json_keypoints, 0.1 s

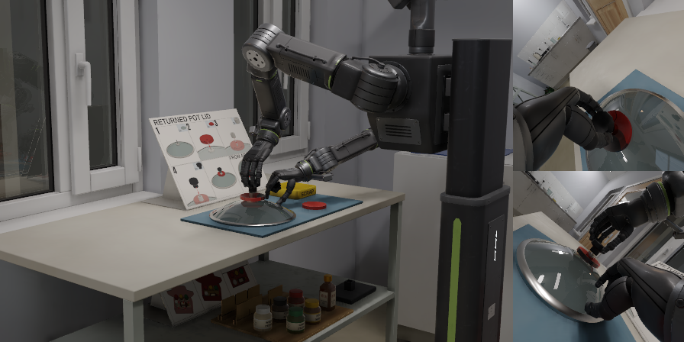R 475 46 43, 25 47 -85, 40 75 53, 18, tips 13 18 104, 13 61 106, 5 36 63, -8 34 56, -18 33 50. L 479 141 107, 0 0 -100, 3 -100 0, 35, tips 12 -16 104, 18 -63 106, 3 -64 106, -10 -58 103, -23 -59 92. Base. Camera -732 1701 494, 60 -78 -18, -79 -61 0
{"right": {"points": [445.6, -10.3, 144.5, 467.6, 31.5, 32.6, 482.6, 59.9, 52.5], "thumb": [12.8, 18.1, 104.2], "index": [12.9, 60.6, 105.5], "middle": [4.9, 36.4, 62.9], "ring": [-8.5, 34.1, 55.7], "little": [-17.8, 32.8, 50.0]}, "left": {"points": [478.4, 141.1, 227.4, 479.7, 114.0, 107.3, 477.9, 168.8, 107.5], "thumb": [12.3, -16.0, 104.3], "index": [17.6, -63.2, 105.6], "middle": [3.3, -63.8, 105.9], "ring": [-10.4, -57.6, 102.5], "little": [-22.7, -58.6, 91.6]}, "base": [0.0, 0.0, 0.000]}

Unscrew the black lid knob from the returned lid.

{"right": {"points": [445.6, -9.7, 142.1, 467.0, 31.1, 29.4, 483.3, 62.0, 51.2], "thumb": [13.6, 14.6, 105.3], "index": [12.4, 60.6, 105.3], "middle": [4.8, 36.4, 63.0], "ring": [-8.5, 34.1, 55.9], "little": [-17.6, 32.7, 50.3]}, "left": {"points": [478.8, 141.2, 226.9, 479.1, 113.4, 106.8, 479.2, 169.9, 107.0], "thumb": [12.4, -15.4, 104.3], "index": [17.6, -64.7, 105.6], "middle": [3.4, -65.3, 105.9], "ring": [-10.4, -59.1, 102.5], "little": [-22.7, -60.1, 91.6]}, "base": [-0.1, 0.2, 0.000]}
